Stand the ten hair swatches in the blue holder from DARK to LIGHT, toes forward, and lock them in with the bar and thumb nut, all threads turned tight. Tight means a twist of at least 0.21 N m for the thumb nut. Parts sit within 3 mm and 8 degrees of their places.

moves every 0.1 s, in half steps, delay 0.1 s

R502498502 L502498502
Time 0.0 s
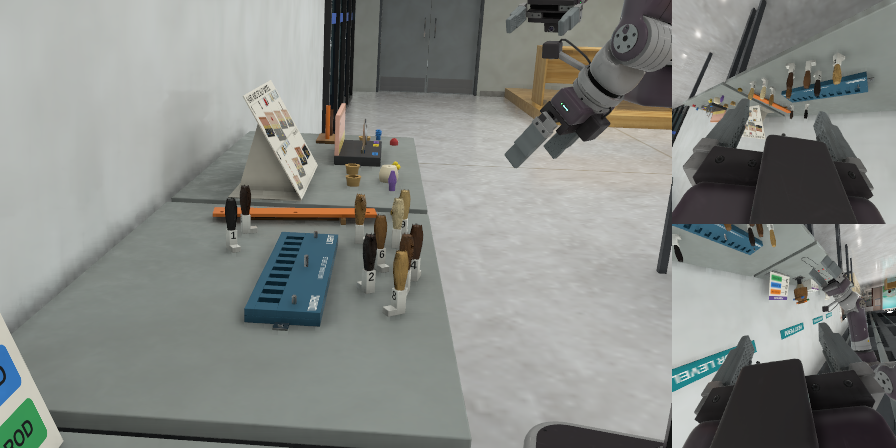C517 R595502603445536425581500441094e656418650 L578549518458576550425502434094e615440509

L504500502
L512504501496506498500
L528512500489514493500
L544520495483522489500
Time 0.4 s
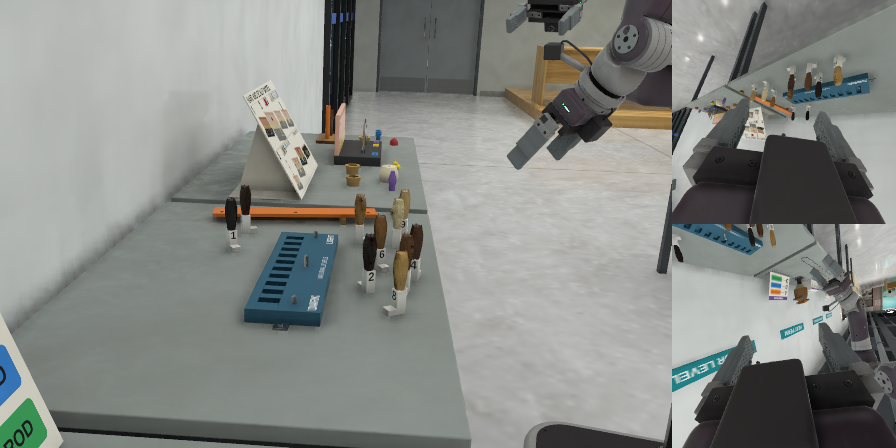C517 R596502603445536425581500441094e656418650 L581550518462578550422502438094e615440509

L559526487477530486500
L573530478469540484500
Re498500500 L582532466463548483500e509494511
L582530449457556485500
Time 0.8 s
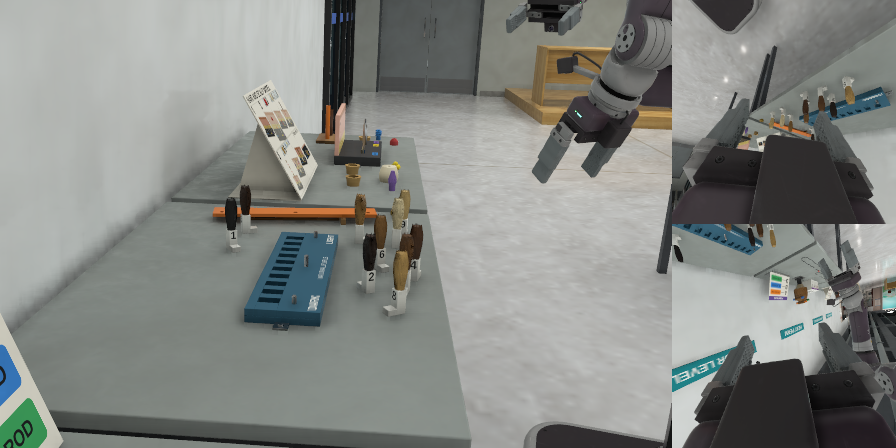C517 R596502603445536425581500441094e656418650 L595557513483590539408500461094e617439510

L575524434451564488500
L560516421447570492500
L535508413446576498500
R500500502 L509500415446580504500
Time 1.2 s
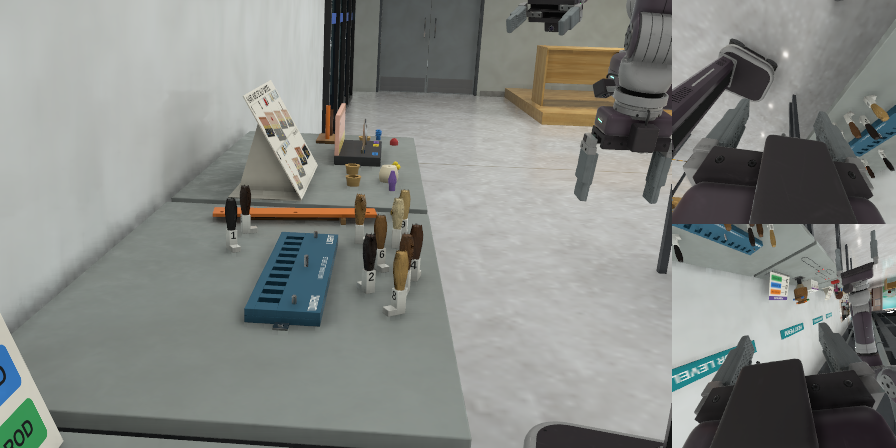C517 R596502603445536425581500441094e656418650 L608561497499600508401498511094e619438511

L482490425447582512500
L457482443453584520500
L441474464460584523500
L431468489466582527500
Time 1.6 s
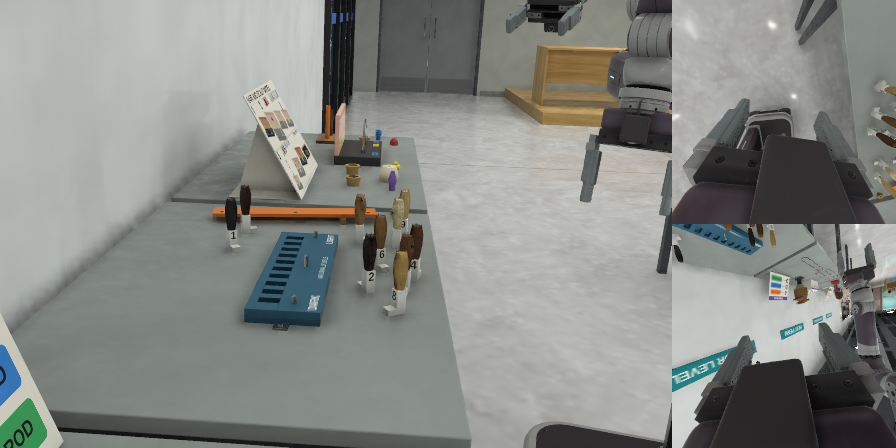C517 R595502603445536425581500441094e656418650 L599558484478595477430501571094e621437514

L427470518474578530500
L429470542482574529500
L440472559490568527500
L453474566496560526500
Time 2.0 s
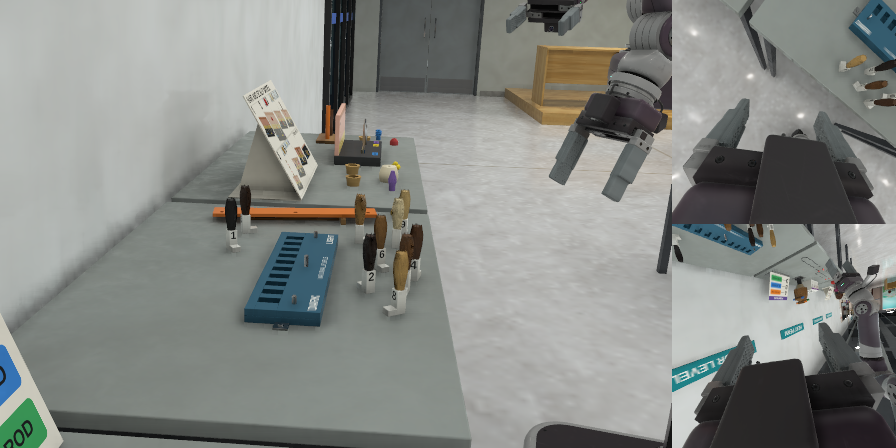C517 R595502603445536425581500441094e656418650 L586553491453587484470502595094e621435515

L465478565500552522500
L476482558501542518500
L487486545501530514500
L494490531501518510500
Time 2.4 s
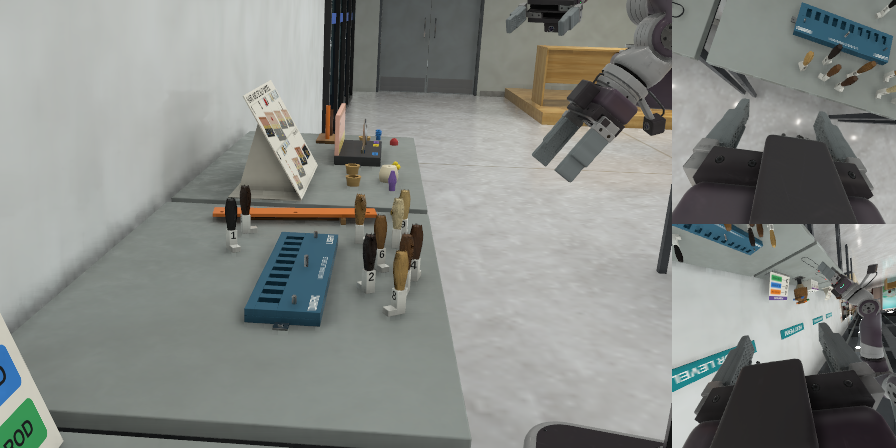C517 R595502603445536425581500441094e656418650 L580549502440580500500500600094e622435514

L497494516502508504500
hold
hold
hold
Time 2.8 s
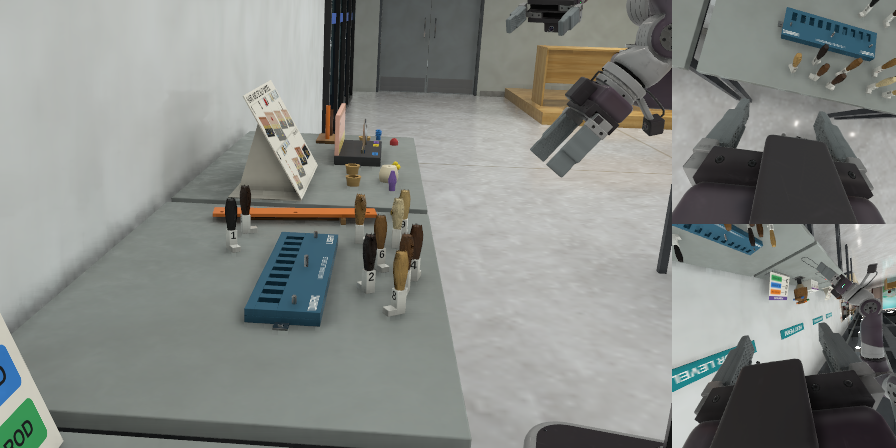C517 R595502603445536425581500441094e656418650 L580549504439579503503499600094e622435514

hold
L502498502
L502496502
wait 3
L502498502
R499502510498504496500
R494508523495510488500
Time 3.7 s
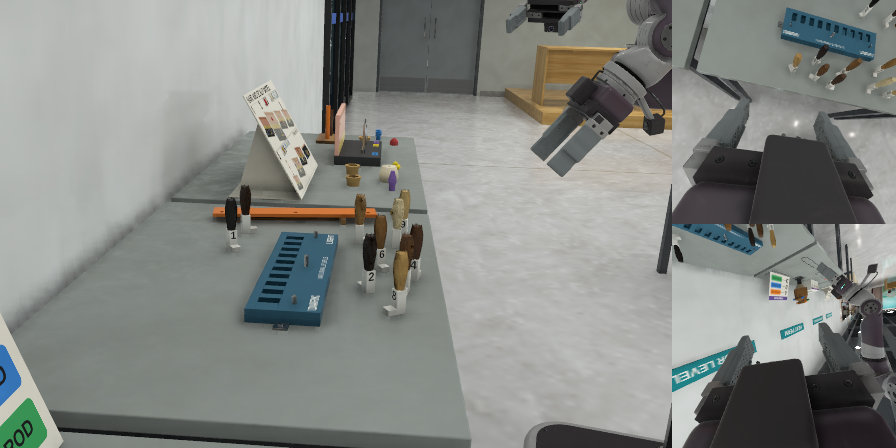C517 R595502604444536425580499440094e656418651 L580549504439579503504499600094e622435514

R489518539490518477500
R484526555485526467500e485504515
R480534574481536457500e486506521
R481540590476544450500e486508527
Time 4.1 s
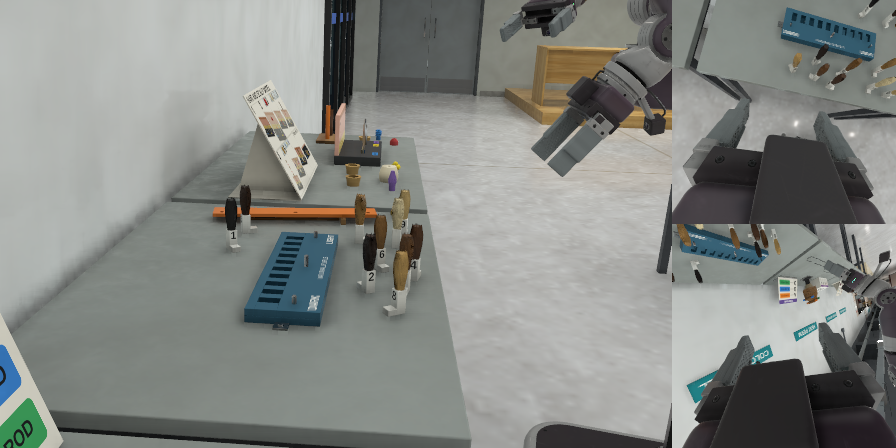C517 R592508615440542432565475428094e652419654 L580549504439579503504499600094e622435514

R486546603470554444500e485510533
R493550617463562441500e487512541
R504554626457570435500e494516547 Le500500500
R516556631451578434500e496514552
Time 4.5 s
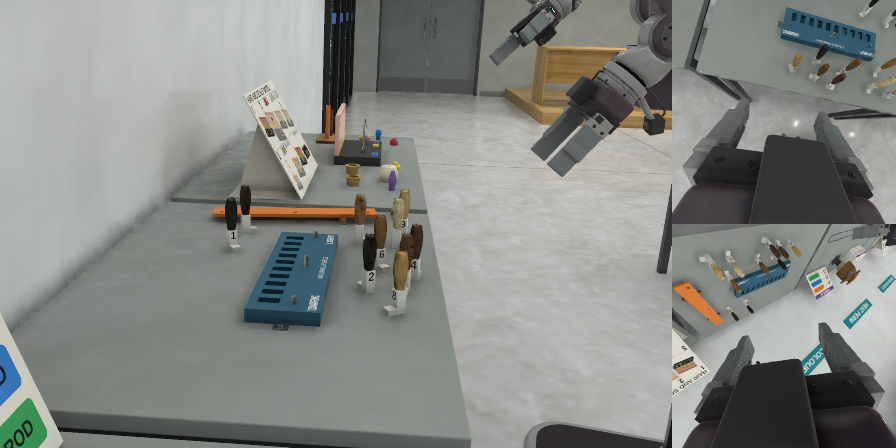C517 R590517635435551444521441422094e649422663 L580549504439579503504499600094e622435514

R531558634447584434500e503516558
R546560633443590436500e511518561 Le500500500
R560558626441592438500e521520561 Le500500498
R569554617439594443500e527518562
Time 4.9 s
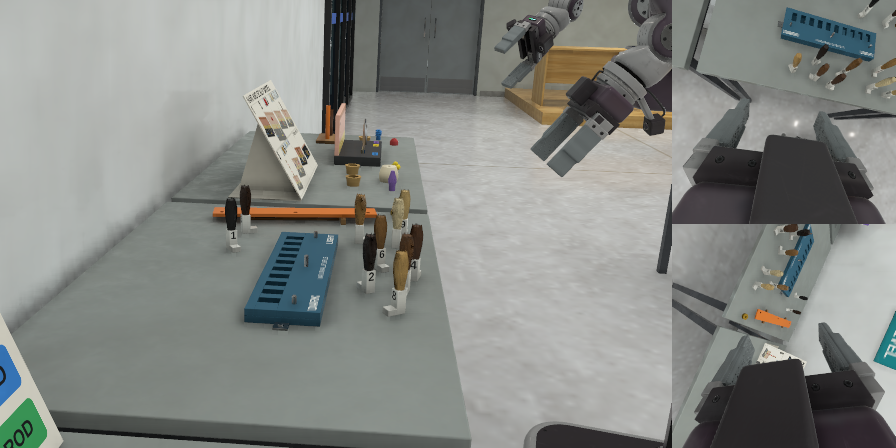C517 R598529663433563461449422463094e651426677 L580549504439579503504499600094e622435514

R578552604440596449500e535520557
R583550592440594455500e542520553 Le500500500
R586544576443590460500e548520546
R585540562445584464500
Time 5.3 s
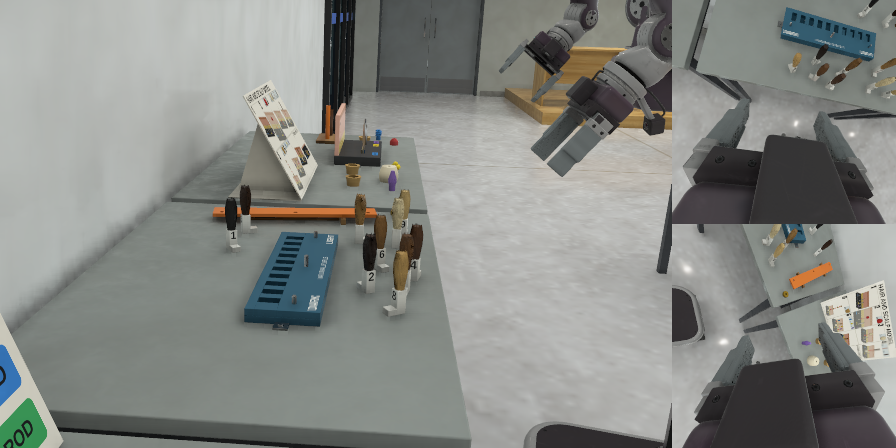C517 R615540684435572475426447541094e660431689 L580549504439579503504499600094e622435514

R578536548450578470500
R569530537456568475500
R560526525462558479500
R549520516471548484500
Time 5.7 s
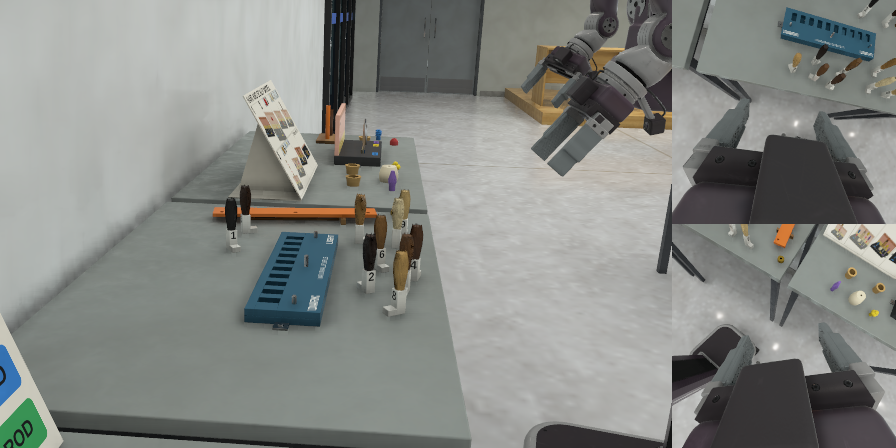C517 R631547693438576483455483588094e669434699 L580548504439579503504499600094e622435514

R539514511479536488500
R525508506485524491500
R512504503
R504502502498502498500
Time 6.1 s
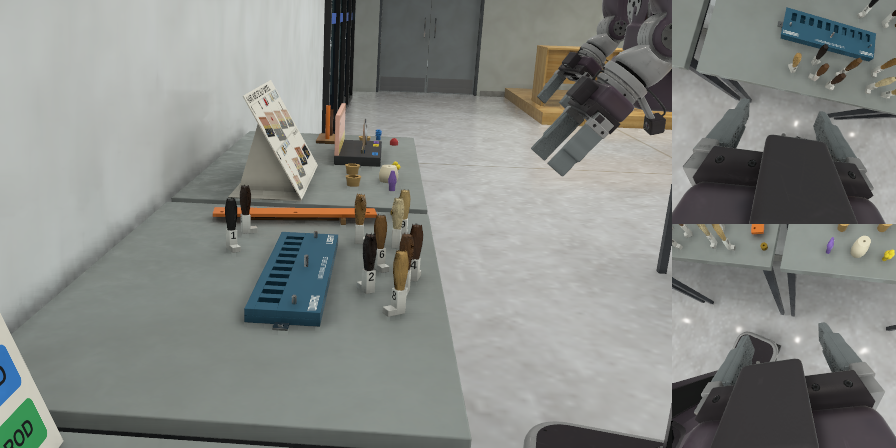C517 R638550695440579486477500597094e673435702 L580548504439579503504499600094e622435514

hold
hold
hold
B501502501
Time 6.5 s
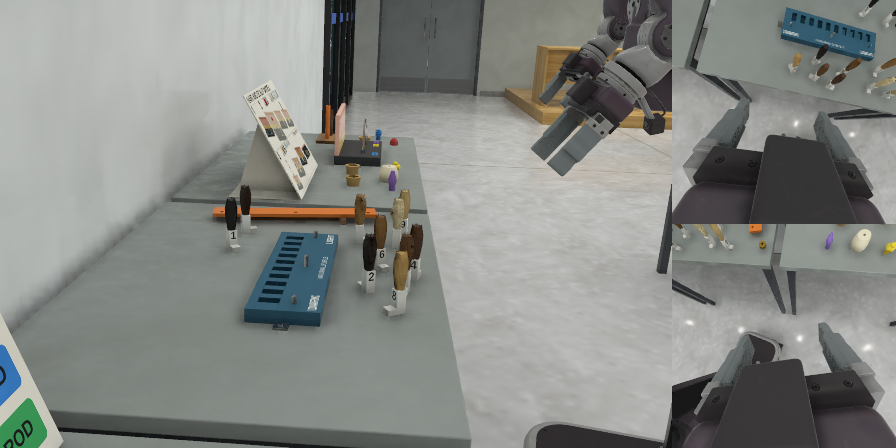C517 R638550695440579486477500597094e673435702 L580548504439579503503499600094e622435514

B506507503
B513515507
B519524510
B525531514
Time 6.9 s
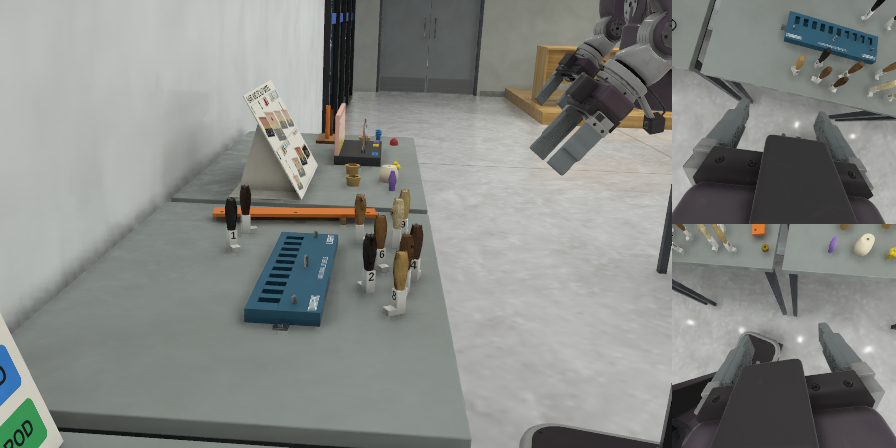C517 R631550691440579485475500597094e665435697 L577548499438579501502500600094e617435509

B530538517
B534544519
B538548521
B541551523
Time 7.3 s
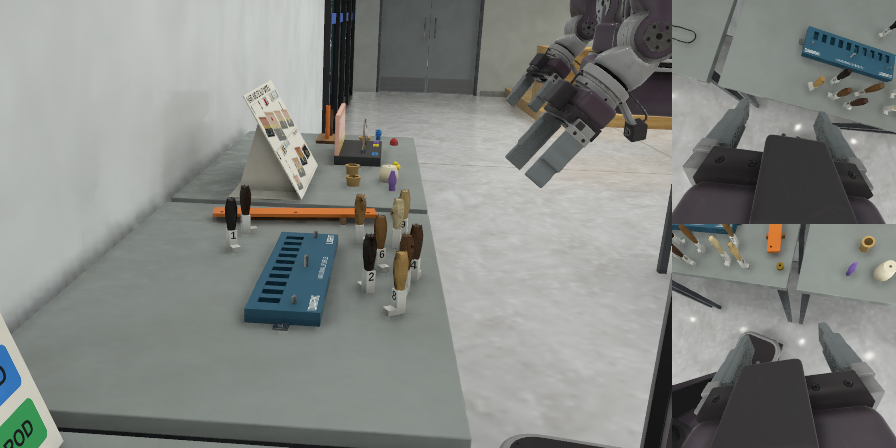C517 R607550675441579481470500595094e641435683 L563548480439579498496500600094e604435492

L498500500 B542554524
B542555524
B542554523
B541551522
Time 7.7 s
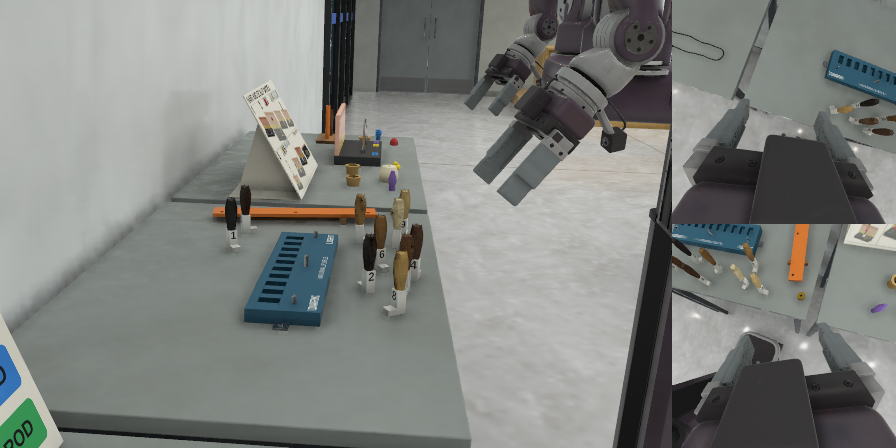C517 R578550652443579477463500593094e612435664 L548549455439579494489499599094e588435470

B538548521
B535544520
B531538517
B525531514
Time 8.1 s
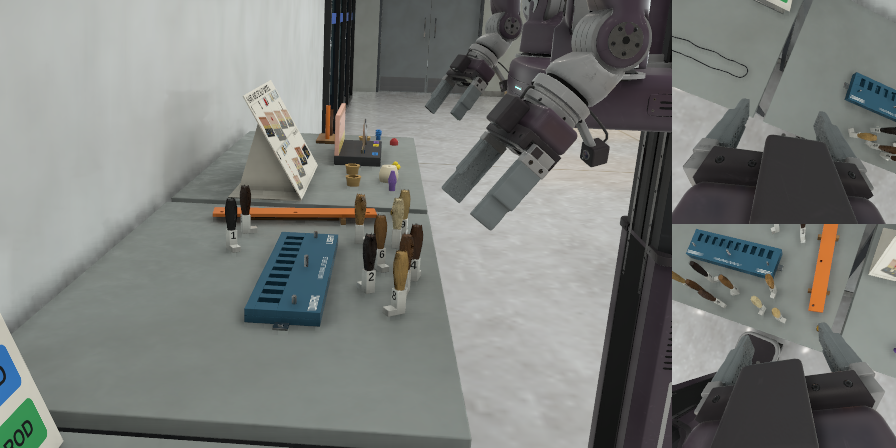C517 R555550632444579474458500591094e589435646 L537549433440579490483499599094e576435451

B519524511
B513517507
B507508503
hold
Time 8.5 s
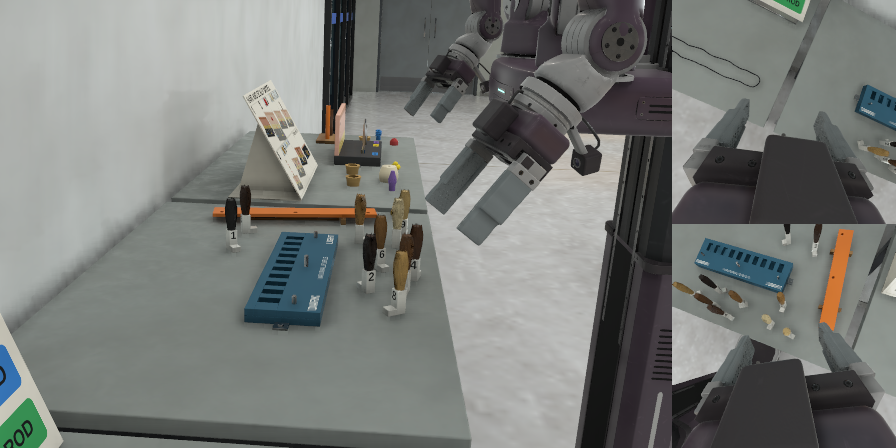C517 R546550624445579473456500590094e580435638 L533549424440579489481499598094e572435444

hold
hold
hold
hold
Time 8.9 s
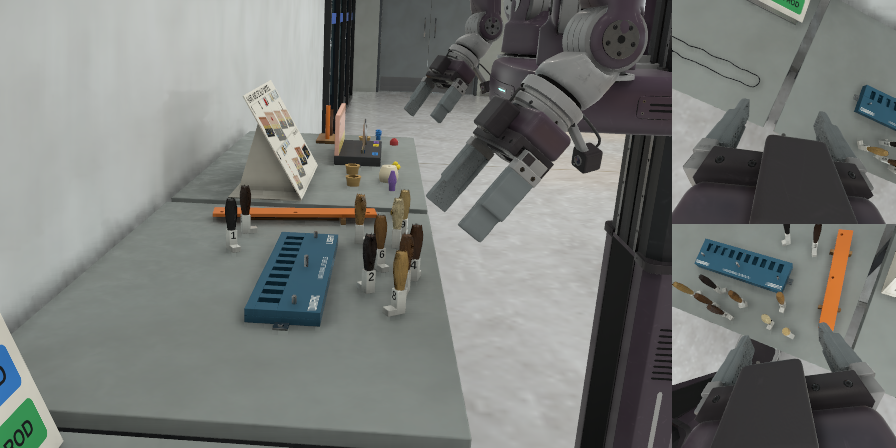C517 R547550625445579473456500590094e580435638 L533548425440579489481500598094e572435444

hold
hold
hold
hold
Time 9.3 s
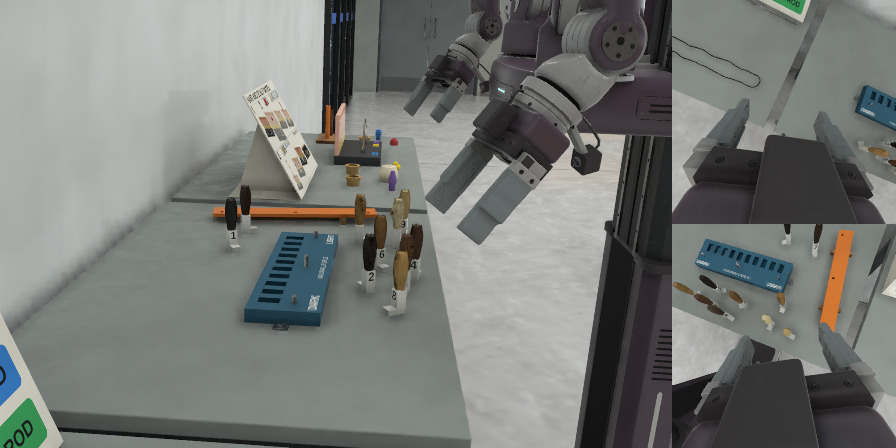C517 R547550624445579473456500590094e580435638 L533548425440579489481499598094e572435444

E488503
E464508
E438515
E425518
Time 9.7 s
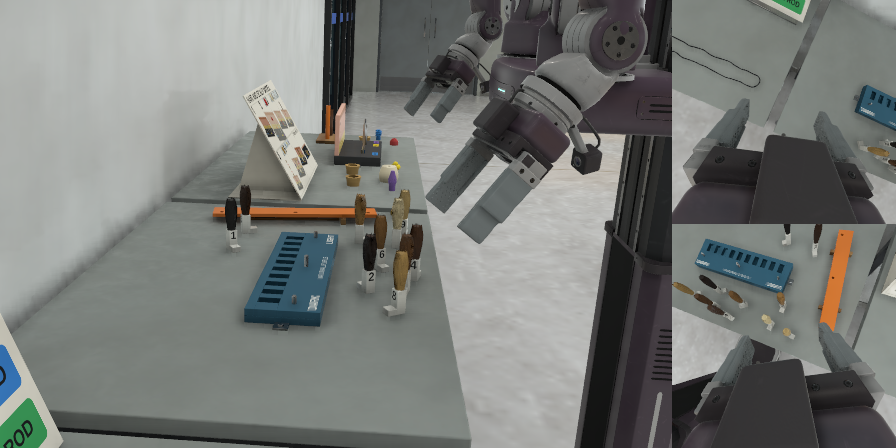C517 R547550624445579473456500590094e580435638 L533548425440579489481499598094e572435444

E435515
hold
hold
hold
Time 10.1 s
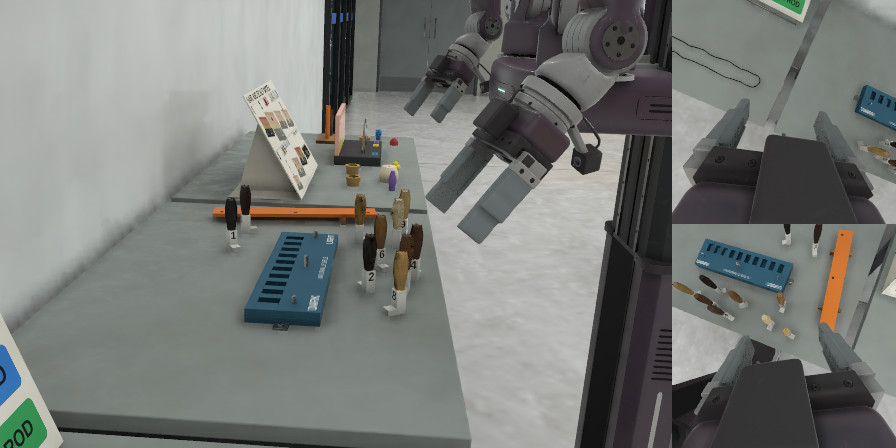C517 R547550624445579473456500590094e580435638 L533548425440579489481499598094e572435444

hold
hold
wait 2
R500528498500498500460
R500560498502496498460
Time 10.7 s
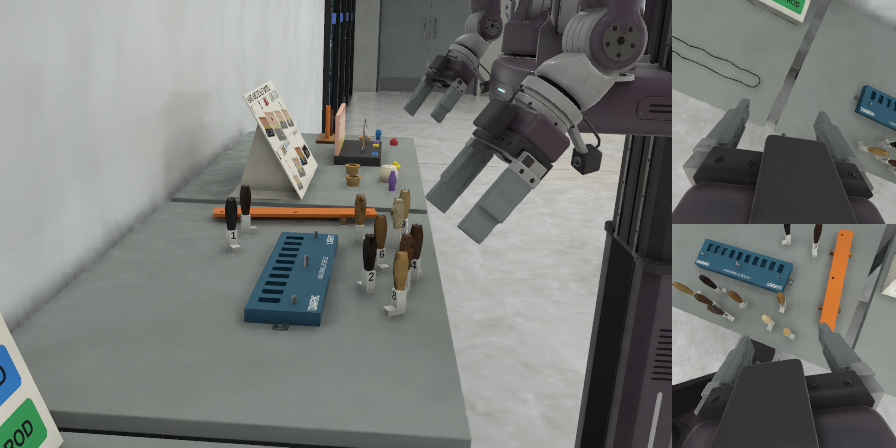C517 R547550624445579473456500590094e579437640 L533548425440579489481499598094e572435444

R498584498502494498460
R498594498502494498485
R497598496502494498500
R499592496502496498500
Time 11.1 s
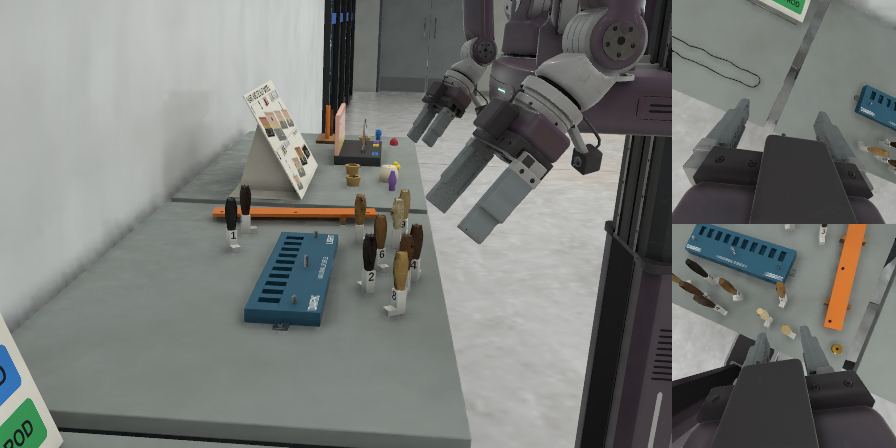C517 R546572623447580470451501587046e574457649 L533548425440579489481499598094e572435444

R501574496504496497500
R502552498504496497500
R502526500
R502508500
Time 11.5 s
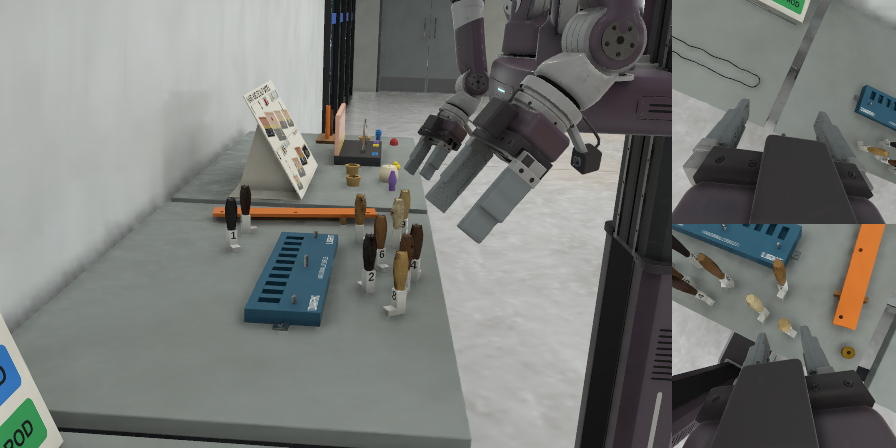C517 R546583623449580469449500586046e572469652 L533548425440579489481499598094e572435444

hold
hold
hold
hold
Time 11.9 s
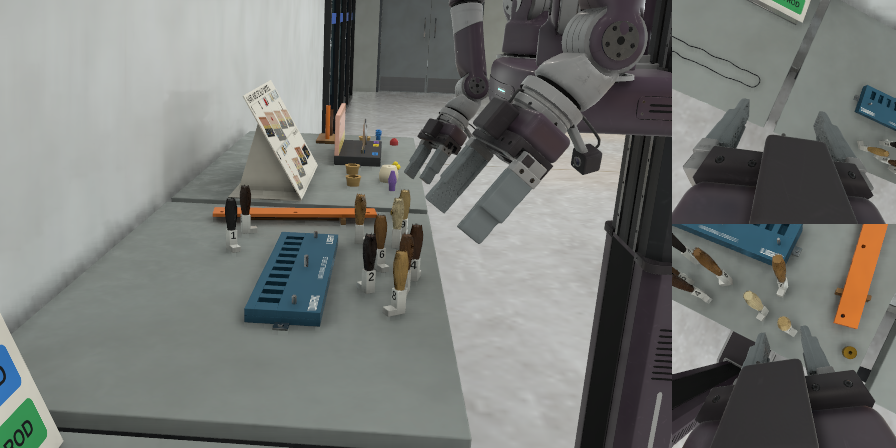C517 R546584623449581470449500586046e572469651 L533548425440579489481499598094e572435444

hold
R486520493500496500500
R473540485500494500500
R468546482500494500500
R472542483500496500500
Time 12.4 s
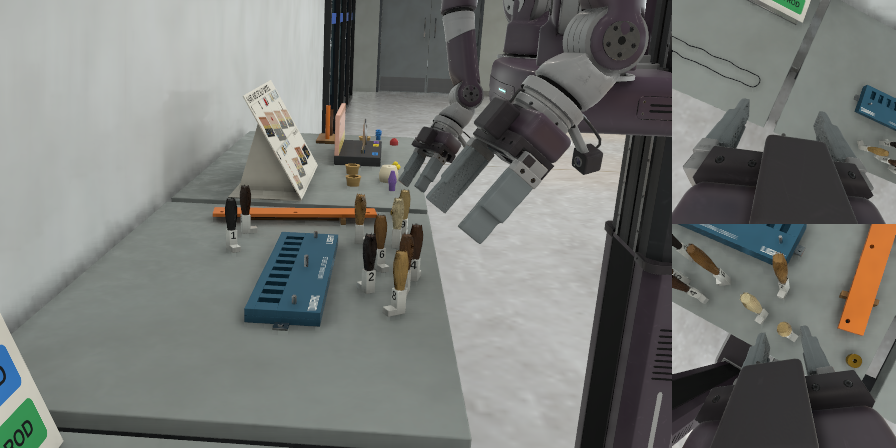C517 R541590620450581468446500584046e565476650 L533548425440579489481499598094e572435444

R481532487
R490520492
R495510495
hold
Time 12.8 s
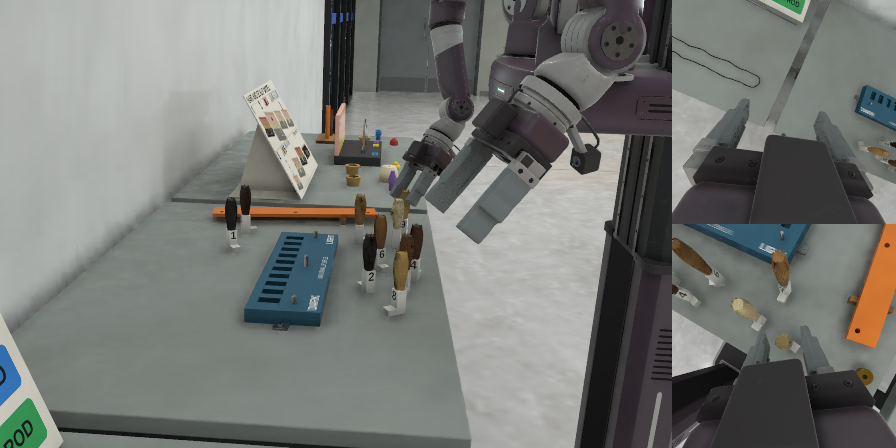C517 R538596618451581467445500584046e561481648 L533548425440579489481499598094e572435444

hold
R500498500500500500466
hold
hold
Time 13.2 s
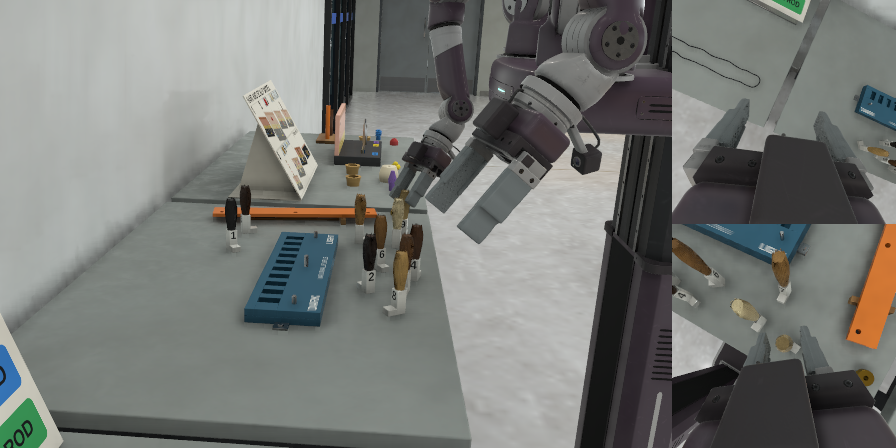C517 R538596618451581467445500584022e561481648 L533548425440579489481499598094e572435444

hold
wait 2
R500468502500508500500
R498434502500516500500
R491418498500526500500
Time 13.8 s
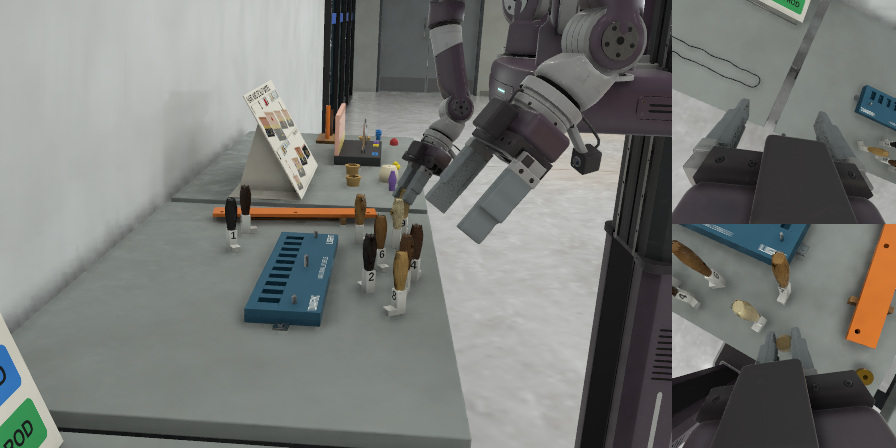C517 R538591618450581470449500586022e561474647 L533548425440579489481500598094e572435444

R482414493500534500500
R471418487500540500500
R460426482500540500500
R446440474498538502500
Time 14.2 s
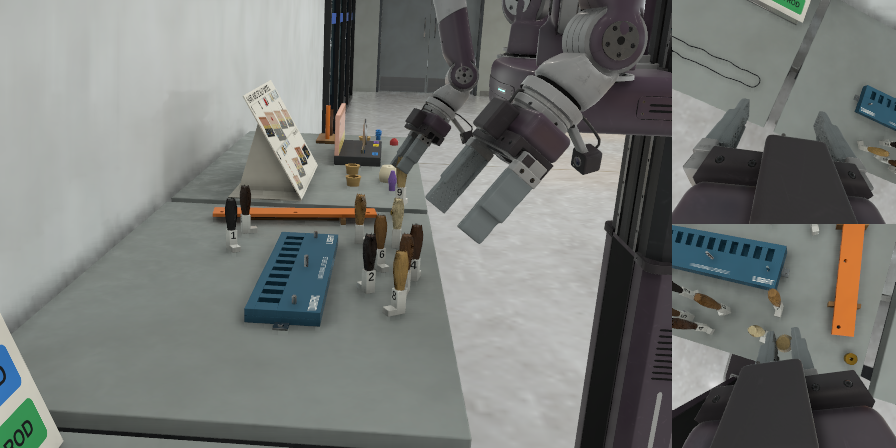C517 R532572616444581486476500597022e557457634 L533548425440579489481500598094e572435444

R435454468498540502500
R428472465500540500500
R426486464500538500500
R425496462500538502500
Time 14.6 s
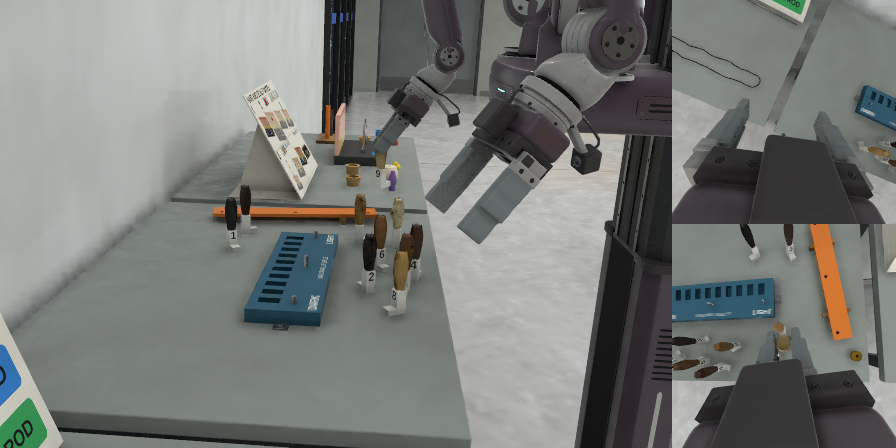C517 R519565609442581501501500600022e545449609 L533549425440579489481500598094e572435444

R427504461502540502500
R427510463502540502500
R427514463500540500500
R427518463500540500500
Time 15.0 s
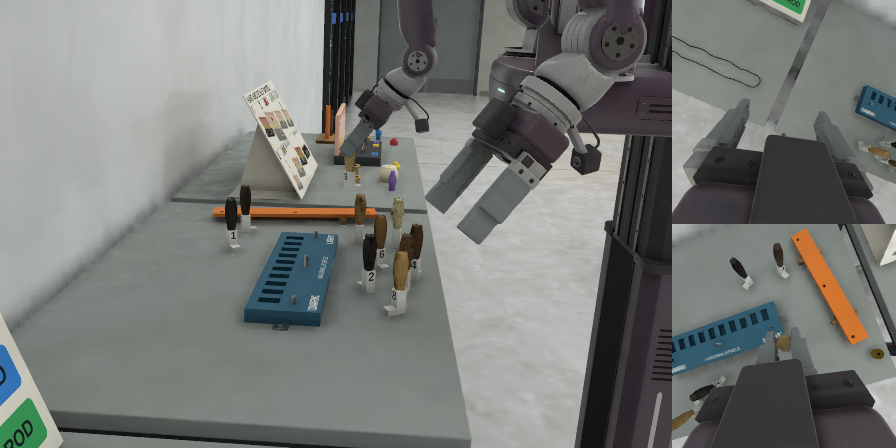C517 R503567600444581518530500595022e537452588 L533549425440579489481500598094e572435444

R429520463500538500500
R431524463500538500500
R434530464500540502500
R440542467500540502500
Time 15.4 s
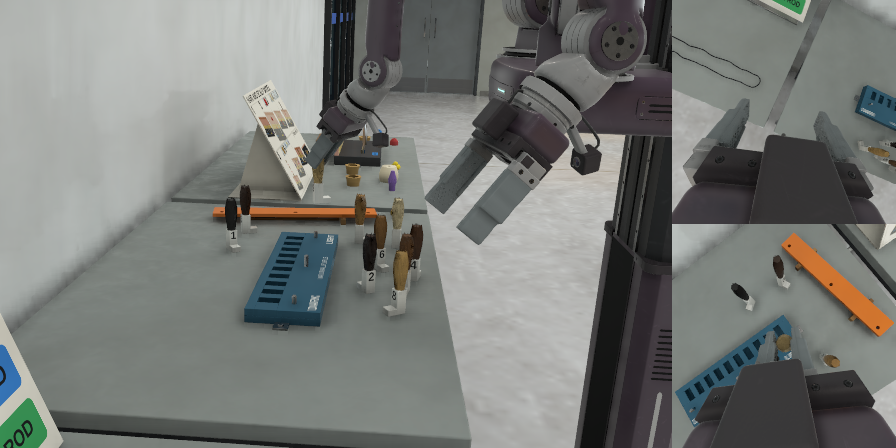C517 R485573591453581535560500580022e530459574 L533549425440579489481499598094e572435444

R452552473500538500500
R473554485500528500500
R491550496500516502500
R501530504
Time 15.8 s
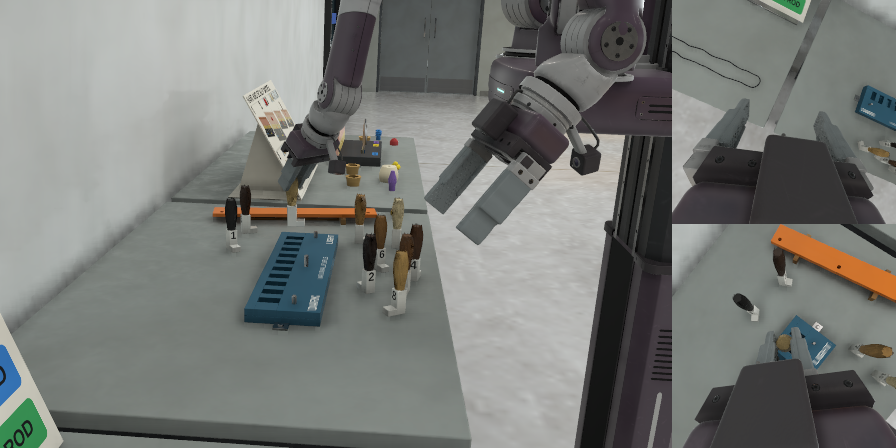C517 R478583586461581544575500566022e523473567 L533549425440579489481499598094e572435444

hold
R503498505
hold
hold
